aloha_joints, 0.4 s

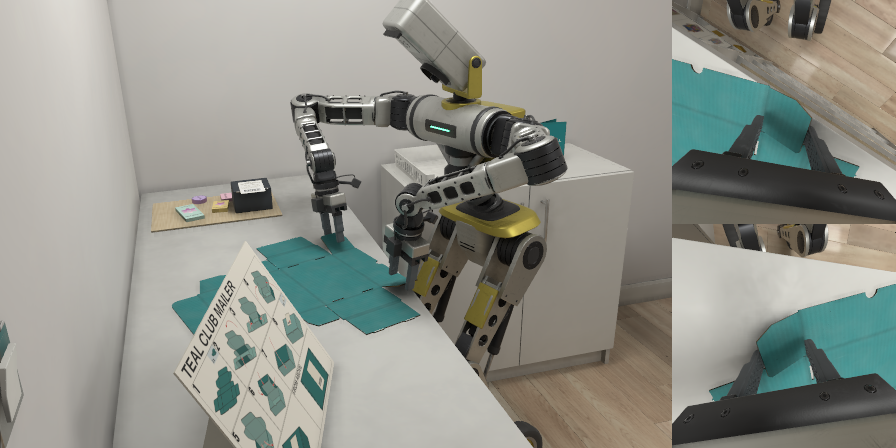R joints 94 49 -110 120 87 -63 73, 367 -140 835, 1 20 -98, 5 98 20, 56. L joints 103 51 -121 116 95 -57 58, 383 172 835, -1 -20 -98, 5 98 -20, 56. Torso joints 361. Base. Camera 1266 1288 1534, -50 -79 -37, -83 55 -5
[1.798, 0.893, -2.118, 2.031, 1.650, -0.999, 1.005, 0.51, 1.634, 0.863, -1.920, 2.095, 1.517, -1.101, 1.266, 0.51, 0.361, 0.000, 0.000, 0.000]

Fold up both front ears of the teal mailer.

[1.832, 0.821, -2.051, 2.050, 1.706, -1.032, 1.090, 0.40, 1.692, 0.772, -1.880, 2.091, 1.590, -1.118, 1.339, 0.40, 0.360, 0.000, 0.000, 0.000]
